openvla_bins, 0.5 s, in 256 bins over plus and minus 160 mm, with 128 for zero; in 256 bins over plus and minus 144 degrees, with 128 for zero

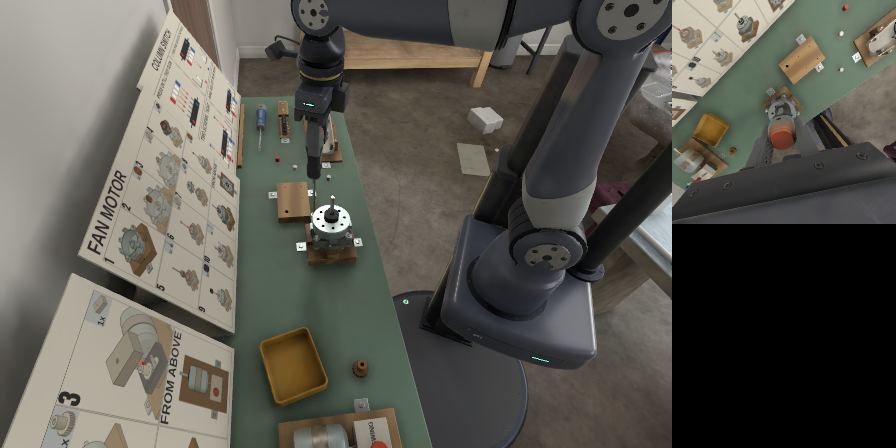R -33 -143 656, -7 66 75, 25 -72 65, 30. Base. Camera 652, 5 -66 -75

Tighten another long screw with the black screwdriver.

126 130 126 126 149 152 50 128 128 128
